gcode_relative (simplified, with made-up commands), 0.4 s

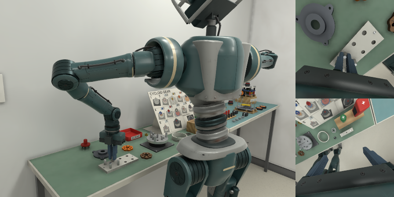R 337 -329 325, -1 0 -100, 1 -100 0, 110. L 279 312 35, 0 0 -100, -75 -67 0, 10. Base. Camera -599 629 503, 85 -48 -20, -49 -87 2

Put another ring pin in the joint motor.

T2 G91 G1 X5.2 Y-22.2 Z34.6 A0.0 B0.0 C0.0 S0.0
